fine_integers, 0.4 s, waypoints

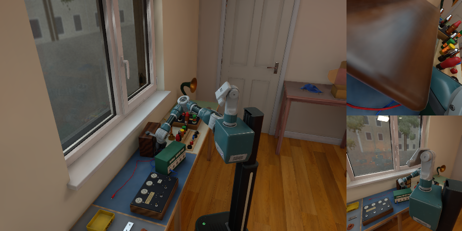R 443 -364 29, 23 8 -97, -34 -93 -16, 0, tips 17 36 106, 19 55 108, 7 45 62, -10 43 56, -22 41 51. Base. Camera 613 1135 1084, -17 -88 -45, -98 20 -1
44269,-36390,2872,-29522,5454,-3265,0,1748,3599,10585,1872,5514,10795,685,4505,6235,-1034,4309,5614,-2190,4149,5063,0,0,0

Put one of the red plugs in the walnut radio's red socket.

44201,-36410,2916,-29519,5441,-3258,0,1844,3599,10585,1873,5415,10796,685,4467,6314,-1047,4334,5607,-2147,4152,5052,-18,1,-6
